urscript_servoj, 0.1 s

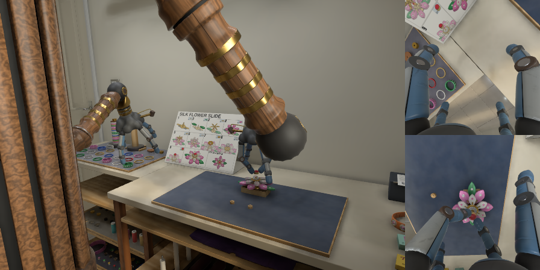R joints 47 35 -75 96 35 -103 81, 649 -205 107, 0 0 -100, 68 -74 1, 14, tips 0 -17 178, 131 0 169, 0 17 178, -127 0 172. L joints 6 0 10 120 5 -100 76, 582 354 144, 34 0 -94, 0 -100 0, 195, tips 0 110 179, 110 0 179, 0 -110 179, -110 0 179. Torso joints 491. Base. Camera -298 -603 470, 81 55 -21, 55 -83 -4
servoj([0.8274, 0.6178, -1.3118, 1.6712, 0.6051, -1.7998, 1.4138]) # right
rq_move(236) # right
set_thumb([0.000, -0.017, 0.178]) # right
set_index([0.131, 0.000, 0.169]) # right
set_middle([0.000, 0.017, 0.178]) # right
set_ring([-0.127, 0.000, 0.172]) # right
servoj([0.1069, -0.0046, 0.1667, 2.0986, 0.0947, -1.7538, 1.3296]) # left
rq_move(0) # left
set_thumb([0.000, 0.110, 0.179]) # left
set_index([0.110, 0.000, 0.179]) # left
set_middle([0.000, -0.110, 0.179]) # left
set_ring([-0.110, 0.000, 0.179]) # left
set_torso([0.491])
set_base([0.000, 0.000, 0.0000])

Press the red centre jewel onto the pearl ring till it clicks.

servoj([0.8260, 0.6173, -1.3117, 1.6717, 0.6046, -1.8002, 1.4150]) # right
rq_move(255) # right
set_thumb([0.000, -0.013, 0.176]) # right
set_index([0.135, 0.000, 0.167]) # right
set_middle([0.000, 0.012, 0.176]) # right
set_ring([-0.127, 0.000, 0.171]) # right
